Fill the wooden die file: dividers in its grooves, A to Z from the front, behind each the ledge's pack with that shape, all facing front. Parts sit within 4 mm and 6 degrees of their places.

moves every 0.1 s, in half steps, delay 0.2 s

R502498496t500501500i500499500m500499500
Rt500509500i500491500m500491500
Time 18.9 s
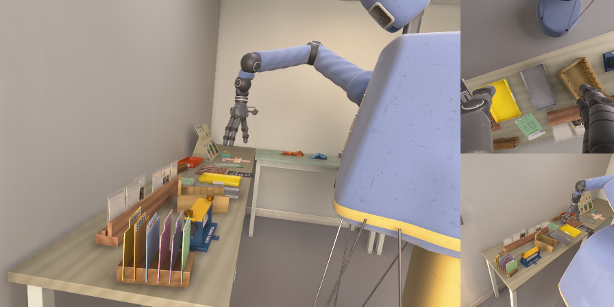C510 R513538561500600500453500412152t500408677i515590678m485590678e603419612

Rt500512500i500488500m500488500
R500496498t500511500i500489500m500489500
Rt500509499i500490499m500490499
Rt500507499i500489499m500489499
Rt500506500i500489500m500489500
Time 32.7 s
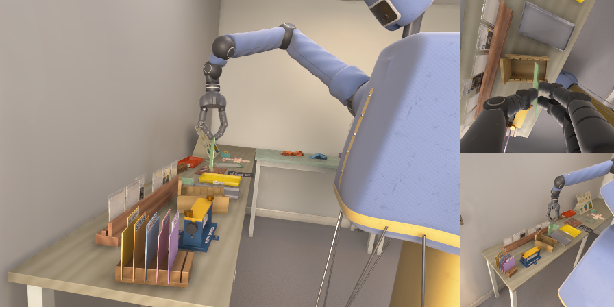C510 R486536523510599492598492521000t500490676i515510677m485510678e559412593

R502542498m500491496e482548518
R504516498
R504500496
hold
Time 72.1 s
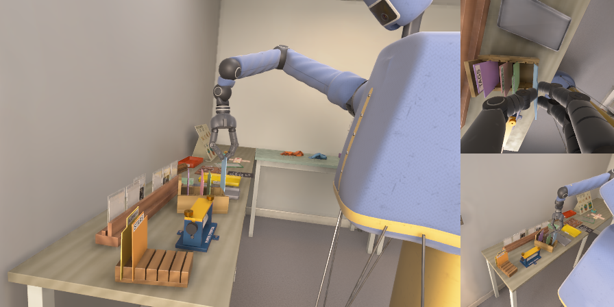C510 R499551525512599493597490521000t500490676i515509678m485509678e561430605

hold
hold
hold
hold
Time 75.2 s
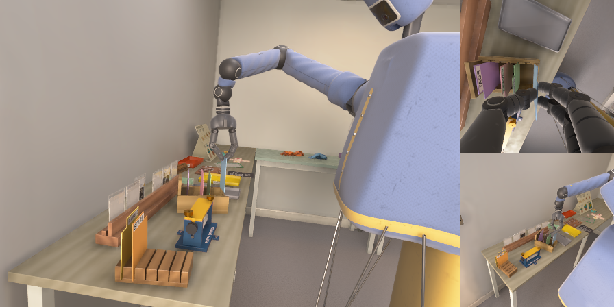C510 R499551525510599498597491521000t500490676i515509677m485510678e559428602

hold
hold
hold
hold
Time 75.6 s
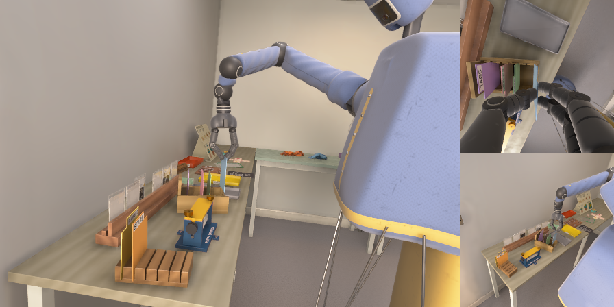C510 R499551524510599499597490521000t500490676i515509677m485510678e558427602

hold
hold
R502500496500502500500
R504504494500504500500
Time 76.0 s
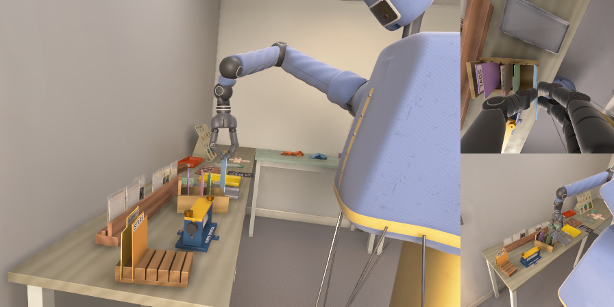C510 R499551524510599499597490521000t500490676i515509677m485510678e558427601

R504508494
R502512498
R500510502
R500506504
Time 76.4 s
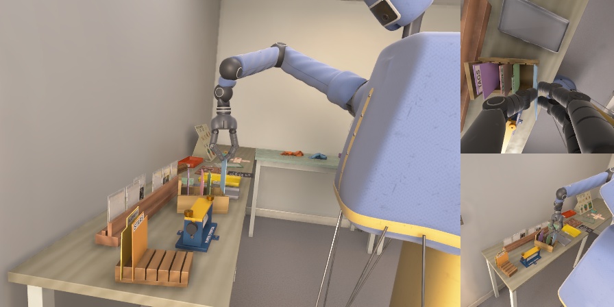C510 R499553524510599499598490519000t500490676i515509677m485510678e557429602

R500508502
R502514498
R502510496
hold
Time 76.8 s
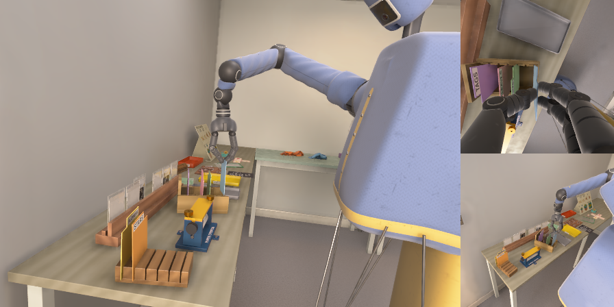C510 R499556525510599499598490519000t500490676i515509677m485510678e556430602

hold
R502498498
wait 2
R502516490504500502500
R504534484508500502500
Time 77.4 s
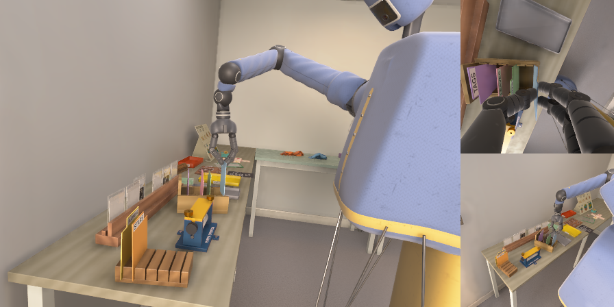C510 R499556525510599499598490519000t500490676i515509677m485510678e556431602

R504542480512500502500e458510477
R502538482510500504500e461508475
R504530488506500506500
R506520496502500508500
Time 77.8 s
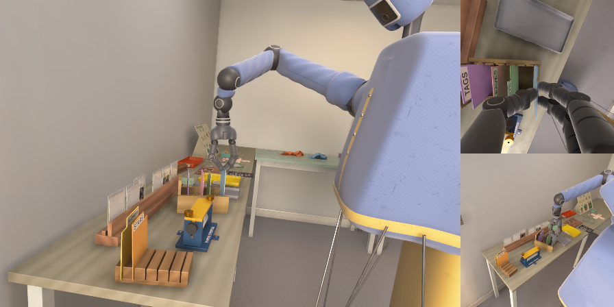C510 R499565522509599505598490518000t500490676i515509677m485510678e548433597

R504508500498500506500
hold
hold
hold
